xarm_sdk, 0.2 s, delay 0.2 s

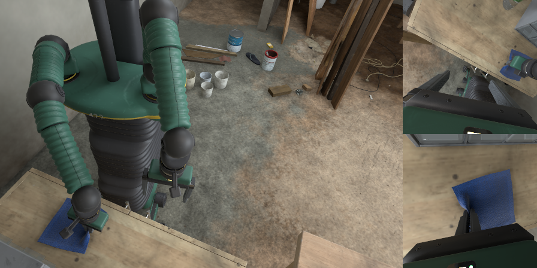R 540 79 866, -2 -22 -98, -11 -97 22, 5. L 457 328 1063, 1 -14 -99, 9 -99 14, 110. Base. Camera 824 449 1807, -64 -6 -77, -18 98 7
right.set_servo_cartesian([539.6, 79.4, 866.0, 167.2, -0.2, -6.6])
right.set_gripper_position(38)
left.set_servo_cartesian([456.7, 328.2, 1062.5, 172.0, 0.2, 4.9])
left.set_gripper_position(850)
base.move(0.0, 0.0, 0.0)

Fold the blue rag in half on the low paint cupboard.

right.set_servo_cartesian([540.4, 79.7, 865.3, 167.1, -0.1, -6.6])
right.set_gripper_position(0)
left.set_servo_cartesian([456.8, 328.3, 1062.2, 172.0, 0.2, 4.9])
